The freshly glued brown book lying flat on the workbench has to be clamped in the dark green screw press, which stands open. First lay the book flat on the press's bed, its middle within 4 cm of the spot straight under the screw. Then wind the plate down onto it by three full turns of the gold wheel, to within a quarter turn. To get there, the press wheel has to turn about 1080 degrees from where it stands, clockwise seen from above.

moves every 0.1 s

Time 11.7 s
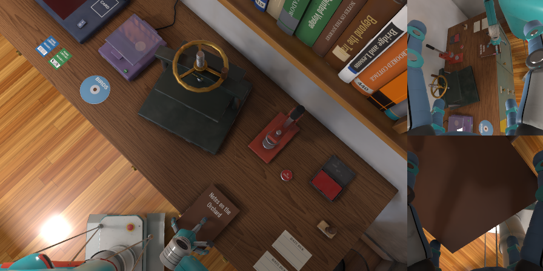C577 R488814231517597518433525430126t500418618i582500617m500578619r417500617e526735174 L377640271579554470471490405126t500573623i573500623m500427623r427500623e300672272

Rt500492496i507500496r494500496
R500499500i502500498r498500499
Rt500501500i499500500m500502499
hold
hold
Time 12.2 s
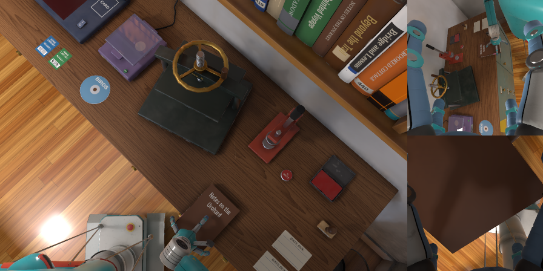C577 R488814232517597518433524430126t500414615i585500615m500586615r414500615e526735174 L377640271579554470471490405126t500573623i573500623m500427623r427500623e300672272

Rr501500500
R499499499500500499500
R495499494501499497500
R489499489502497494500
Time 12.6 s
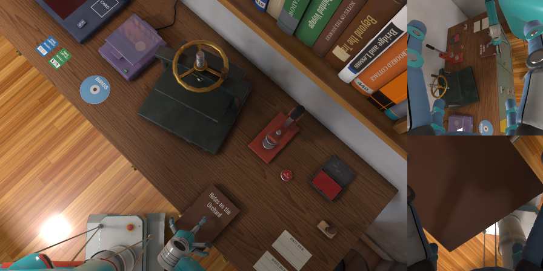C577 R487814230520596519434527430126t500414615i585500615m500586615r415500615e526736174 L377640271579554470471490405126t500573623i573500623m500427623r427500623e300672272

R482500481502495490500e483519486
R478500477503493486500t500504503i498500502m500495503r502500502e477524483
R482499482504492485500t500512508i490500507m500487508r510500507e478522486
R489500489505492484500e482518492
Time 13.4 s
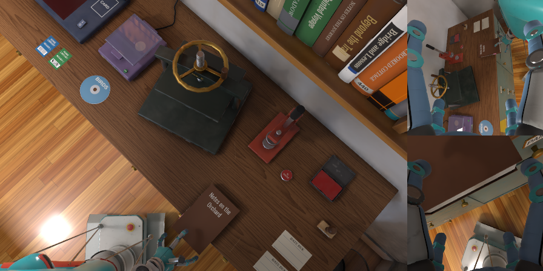C577 R479814222552576538470558424119t500433623i567500623m500565624r433500623e512751167 L377640271579554470471490405126t500573623i573500623m500427623r427500623e300672272

R499501499504492484500t500502500i488500500m500489500r511500500
R499501499504492484500t500503500i488500500m500489500r511500500
R499501499505492484500t500509500i489500500m500489500r511500500
R499501499505492484500t500510500i488500500m500489500r511500500e488508496
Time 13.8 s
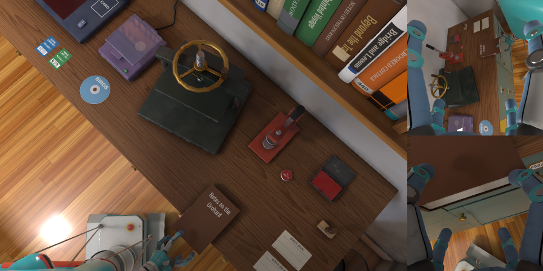C577 R479815222563559550494568427100t500439624i554500623m500552624r446500623e507755168 L377640271579554470471490405126t500573623i573500623m500427623r427500623e300672272

R500500499504492484500t500510500i488500500m500489500r511500500e485507489
R500501498504492485500t500508500i490500500m500496500r510500500e484505487
R500501498505492485500t500508500i495500500m500495500r504500500e485505488
R501501500504492485500t500509500i497500500r504500500e486504490
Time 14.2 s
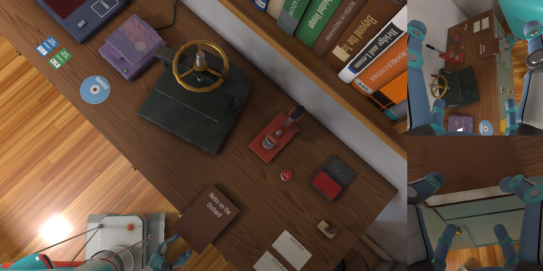C577 R479815222568543560516571431084t500448624i544500623m500545624r455500623e501758163 L377640271579554470471490405126t500573623i573500623m500427623r427500623e300672272

R507501507503493486500t500506500i499500500m500499500r501500500e491503495
R513501513503495489500t500507499i484500497m500485497r516500497e499501503
R518501518503496492500t500501500i499500500m500499500r501500500
R521500520502497494500t500507499i492500499m500491499r508500499
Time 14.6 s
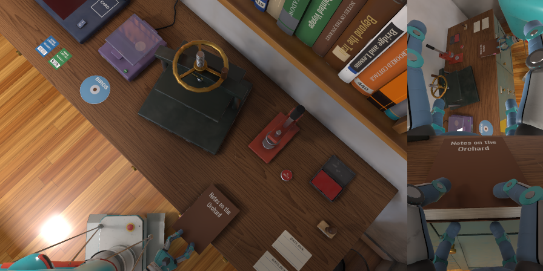C577 R485815228568527568535570437068t500456623i537500622m500537623r463500623e500758164 L377640271579554470471490405126t500573623i573500623m500427623r427500623e300672272

R520500519501497496500t500501500i507500501m500506501r494500501
R515500515501498497500
R509500508
Rr497500500
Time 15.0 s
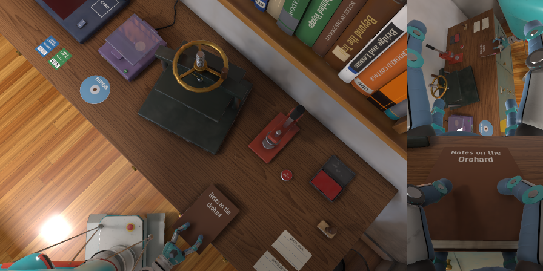C577 R490816234568524570539569439071t500457623i542500623m500542623r459500623e503758168 L377640271579554470471490405126t500573623i573500623m500427623r427500623e300672272

R500499500
Rt500504500i496500500m500496500r504500500
Rt500512500i488500500m500488500r512500500
Rt500512500i488500500m500488500
Rt500512500i488500500m500488500r512500500
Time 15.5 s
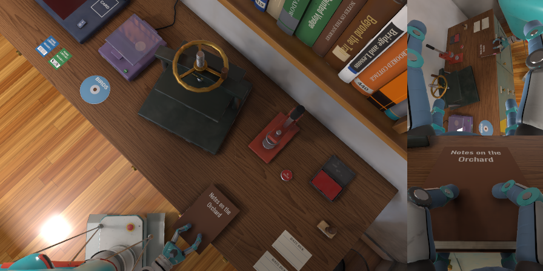C577 R490816234568524569539569439052t500468623i533500623m500533624r467500623e503758168 L377640271579554470471490405126t500573623i573500623m500427623r427500623e300672272

Rt500512500i488500500m500487500r513500500
Rt500512500i488500500m500500499r500500499
Rt500501500i490500500m500501499r499500499
Rt500513493i481500491m500477490r523500490
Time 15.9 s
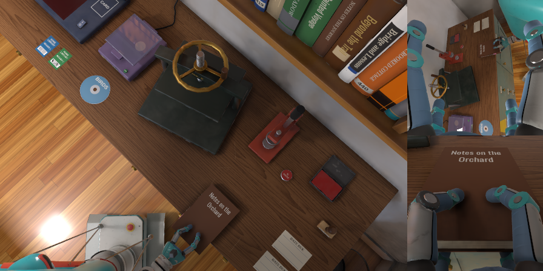C577 R490816234568524570539569439046t500473624i526500625m500532624r468500624e503758168 L377640271579554470471490405126t500573623i573500623m500427623r427500623e300672272

Rt500525485i467500478m500459477r541500477
Rt500527484i464500475m500457474r543500474
Rt500528483i460500470m500456470r544500470
Rt500530481i457500466m500453466r546500466
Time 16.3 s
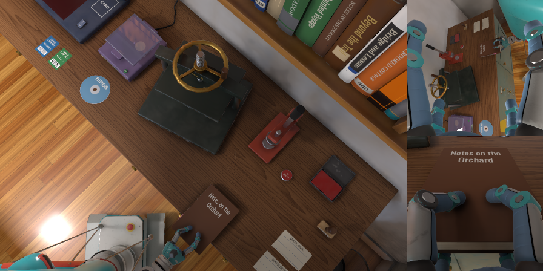C577 R490816234568523570539569439040t500476622i526500623m500529623r471500623e503758168 L377640271579554470471490405126t500573623i573500623m500427623r427500623e300672272

Rt500531479i456500463m500452463r547500464
hold
Ri456501463m500453465r546501465
R500497500
R500489499500500500500
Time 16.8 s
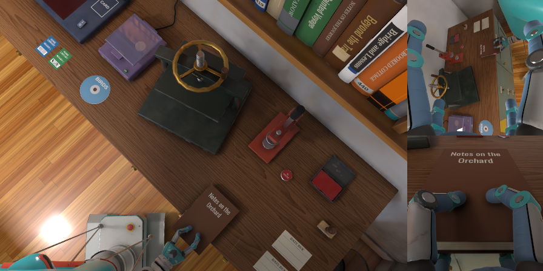C577 R490815234568523570539569439039t500476622i526500623m500529623r472500623e503758168 L377640271579554470471490405126t500573623i573500623m500427623r427500623e300672272

R499479500502500498500
R498468505504499496500t500530480i456501463m499453464r546501465
R498461514506498494500i457501463m499454466r545501467
R499468531506496495500
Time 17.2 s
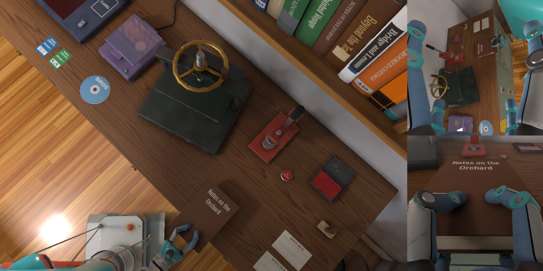C577 R489802238568515572544570444038t500476622i525500623m500528622r473500622e506756167 L377640271579554470471490405126t500573623i573500623m500427623r427500623e300672272

R500481545504494497500
R500490551502494498500
R499493553502494498500t500531480i457501463m499455467r545501468e504508534
R496495551502494498500i457501463m499455467r545501468e502508536
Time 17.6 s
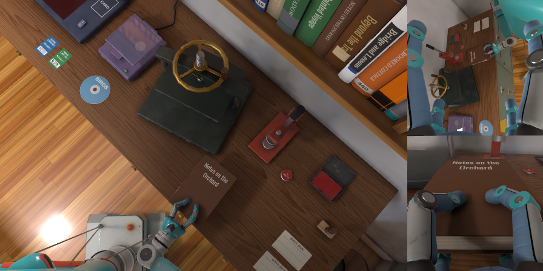C577 R489799261561513578550570449038t500476622i525500623m500528622r473500622e508758179 L377640271579554470471490405126t500573623i573500623m500427623r427500623e300672272

R494496550502494498500i457501463m499455467r545501468
R491497551502494499500i457501463m499455467r545501468
R489497551501495500500i457501462m499455467r545501468
R485497549501496500500i457501462m499455467r545501468
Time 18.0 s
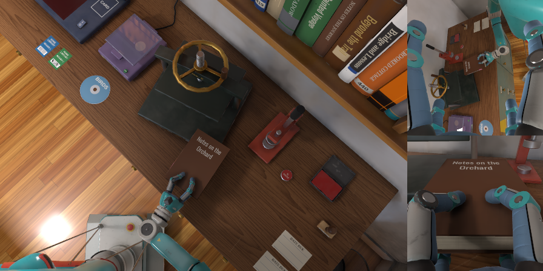C577 R485799283555512583554570454038t500476622i525500623m500528622r473500622e507761194 L377640271579554470471490405126t500573623i573500623m500427623r427500623e300672272

R483498548501496499500i457501462m499455467r545501468
R481499548501496499500i457501462m499455467r545501468
R481499547501497500500i457501462m499455467r545502468
R481499545501497500500i457501462m499455467r545502468
